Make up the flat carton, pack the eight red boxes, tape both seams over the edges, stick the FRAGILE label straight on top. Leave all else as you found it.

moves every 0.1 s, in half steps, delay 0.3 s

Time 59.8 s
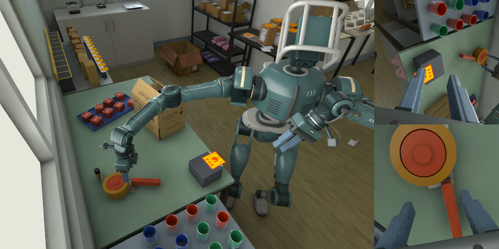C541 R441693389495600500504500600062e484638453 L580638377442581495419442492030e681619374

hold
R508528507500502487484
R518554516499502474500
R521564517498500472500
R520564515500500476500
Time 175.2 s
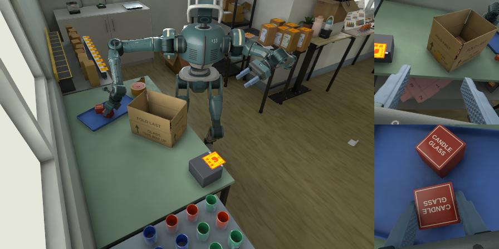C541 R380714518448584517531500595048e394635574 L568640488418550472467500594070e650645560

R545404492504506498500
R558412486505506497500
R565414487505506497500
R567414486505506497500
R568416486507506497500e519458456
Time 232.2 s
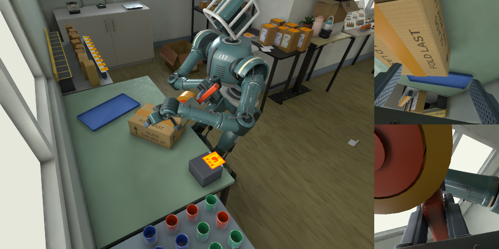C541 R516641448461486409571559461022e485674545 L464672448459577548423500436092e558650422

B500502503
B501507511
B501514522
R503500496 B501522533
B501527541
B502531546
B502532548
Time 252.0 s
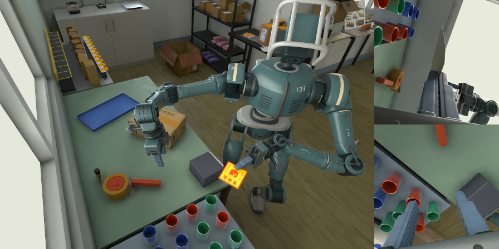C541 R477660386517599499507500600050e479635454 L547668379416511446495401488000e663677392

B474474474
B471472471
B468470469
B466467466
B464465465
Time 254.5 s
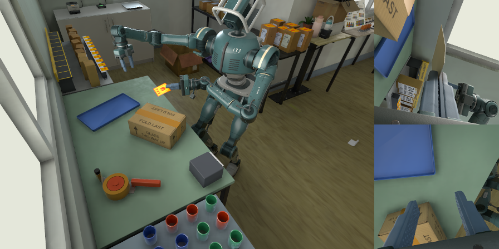C541 R415660556514599491554500584050e449635615 L472668517401511493490401492000e581677472

hold
R517500470500516500474e500494491 L498504492500494500500
R535500437499530498500e496492478 L499510483501486497500
R545498422501534497500e497494466 L497512479503484496500
R546498419501536497500e497494460 L494508478502484499500
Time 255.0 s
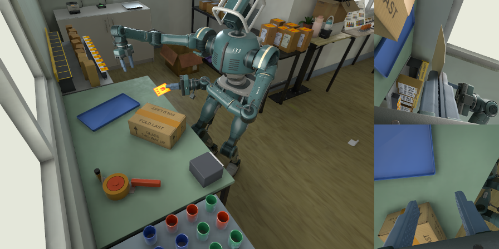C541 R415660555514599491555500583049e449635615 L472668517401511493490401492000e581677472

R549494415501536497500e498496453 L493506477501482497500
R550490413499536498500 L495506476501482497500
R551492412499536498500 L494506474501484497500
R553490411501536497500 L493504475501484497500
R551488412502536499500 L492502473502484499500
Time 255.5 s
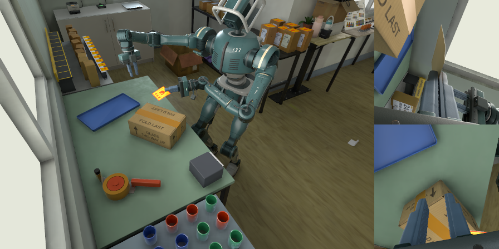C541 R428659534512598487579498561024e448633606 L471671511403513477489401489000e579679475

R550490414502536499500 L494502472502484499500
R550494417502536499500 L494502474501484497500
R549494420500536500500 L493502475501484497500
R545496422501536502500e523482436 L492504473501484497500
R543498427501536502500 L492504473501484497500
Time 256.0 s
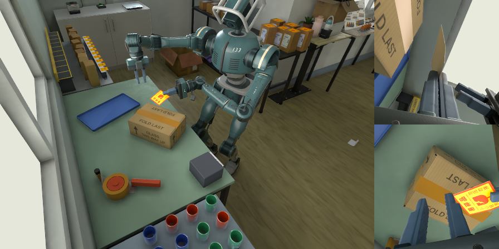C541 R442657510509599485595496530024e450632587 L469672503408515463490402486000e577680478

R539502433501536502500 L493504475501484497500
R536504439501536502500 L496504478499484498500
R532510445501536502500 L497510479499484498500
R525514455501534502500 L498514481502484499500
R520518462501534502500 L500516487502484499500
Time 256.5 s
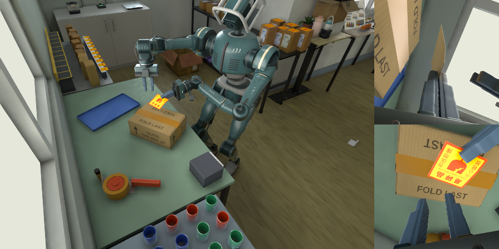C541 R455656490502599485600497496024e457628570 L467673496415518450489402484000e573681481

R515524471501534502500 L502520490501484497500
R509538481501532502500 L502528495501488497500
R504548489501524502500 L501534497500494500500e501506506
R502532495500512500500 L502522499500498500500
L502508499
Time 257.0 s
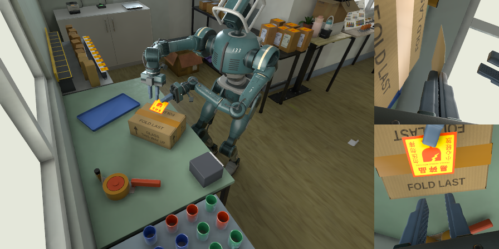C541 R461661479495599487593500464024e464629558 L467677492424519438491402481000e570683486

R500500500
R500500500500500500500
hold
hold
L499500498
hold
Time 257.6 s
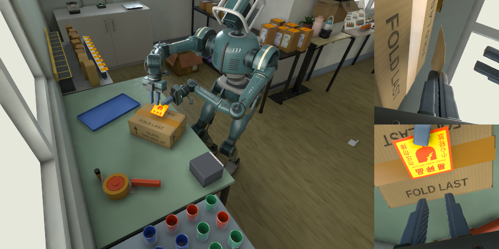C541 R461667478494599488590500456024e465632557 L468681492425519437491402481000e570683486

L501500497
R502498499
hold
R500500500
R499522503 L499510498
R498560505e489528514 L497530493
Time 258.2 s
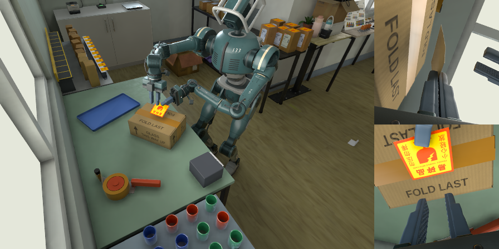C541 R461667478494599488590500456024e465632557 L468681491425519437491402481000e570683486

R497588508498502501500e485542520 L496542491
R499596507e488544517 L497536495
R502582504500500500500e496542511 L500522500
R501560502e500532504 L500514500
R500538500 L500504500
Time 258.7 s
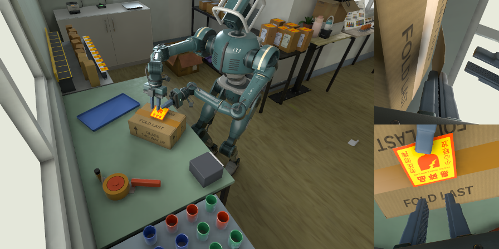C541 R461678479494599487589500455024e463637559 L467687490425520437491402481000e571685487

R500526500
R500516500
hold
hold
R500506500 L499498503499502503510
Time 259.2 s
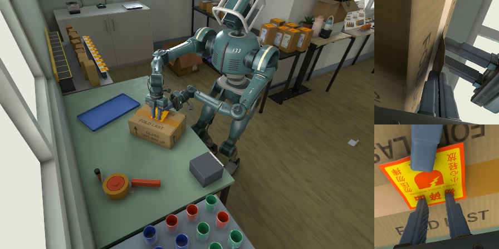C541 R461694480494599488589500455024e463645561 L467690490425520437490402481000e572686487

L501496502
L501498502500500500500
L502498504
L517496512
L533490524
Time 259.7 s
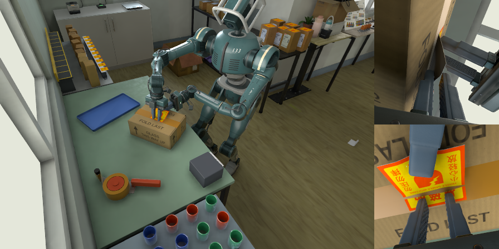C541 R461694480494599487589500455024e463645561 L467690490425519437491402482010e572686487

R504498509 L548482537
R508492518 L558474544
R510496522 L556468544
R509508520 L546466536e501500502
R505512511 L525478519
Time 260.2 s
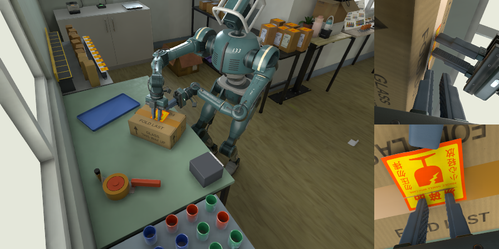C541 R462694480494599487589500455024e462645562 L474687496425519437491402482010e574688487

R502510504 L507492506
hold
R502506504
R507498514
R513492523
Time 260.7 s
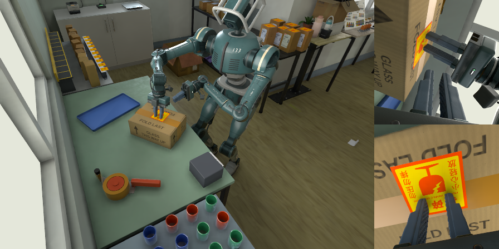C541 R463694484493599487589500455024e460646565 L484681504425519437491402482010e575689488

R515496526
R514508525
R507512514
R502508504
hold
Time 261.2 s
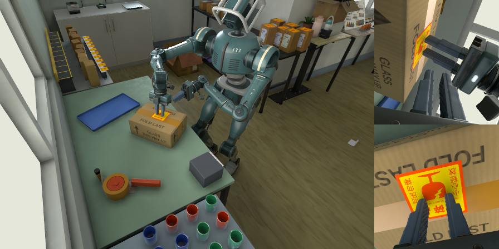C541 R466693488494599487589500455024e458646569 L483681504425519437491402482010e575689488

hold
R503462505502500499536 L499492498500500500540
R505416511 L500482500
R506388513e494444501 L501474502
R508398512e496446502 L500478500
R505436506 L499488498
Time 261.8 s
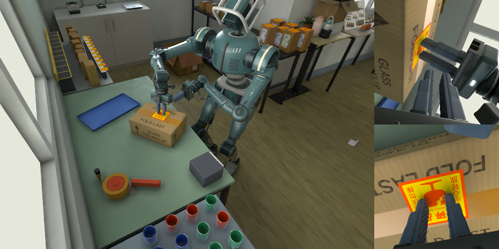C541 R467688491494599488589500455029e457643571 L483680503425519437491402482018e575689488

L500496500
R499500498500500500500
hold
R500500500
hold
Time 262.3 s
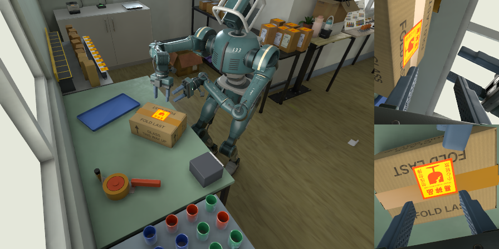C541 R468671493494599488589500455060e456636570 L483676504425519437491402482050e574687487

R501518502500500500470 L506506504
R503548505 L513518509
R502570508 L518524514
R503576507 L515522513
R503570505 L511514508
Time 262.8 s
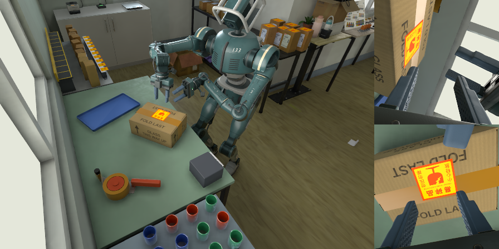C541 R468674493494599487589500455049e456637571 L484677504425519437491402482050e574688488

R503558505 L504506505
R502544504
R500528500 L500500500
R500516500
hold
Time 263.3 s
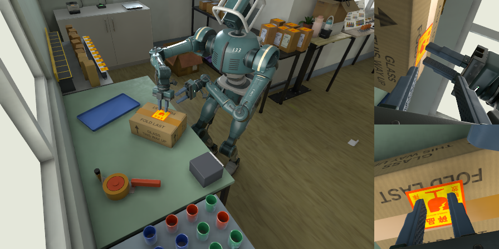C541 R469693495494599487589500455030e456647574 L487681507425519437491402482050e577690489

hold
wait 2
R499476498500500500530
R499442498e497464493
R500420496500500500500
R499422498
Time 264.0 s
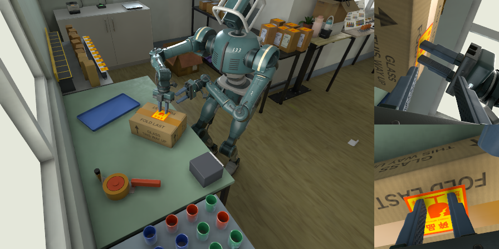C541 R469692495494599487589500455036e456647574 L487681507425519437491402482050e577690489

R499424498
R499430498
R499456498
hold
R500500500
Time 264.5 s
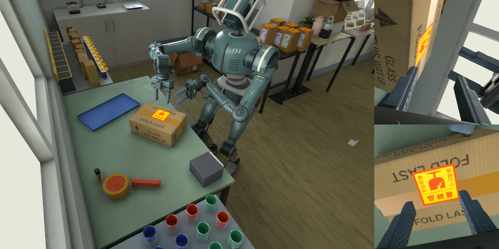C541 R468671494494599487589500455060e456636572 L487681507425519437491402482050e576691489

hold
hold
hold
R500500500
hold
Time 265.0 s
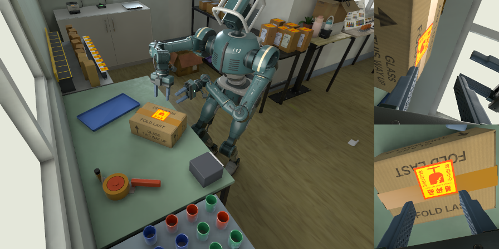C541 R468670494494599487589500455060e456636571 L487681507425519437491402482050e576691489

hold
hold
hold
hold
hold
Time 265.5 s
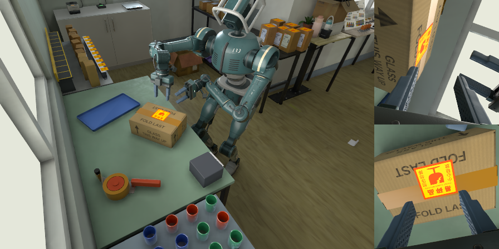C541 R468670494494599487589500455060e456636571 L487681507425519437491402482050e576691489

done
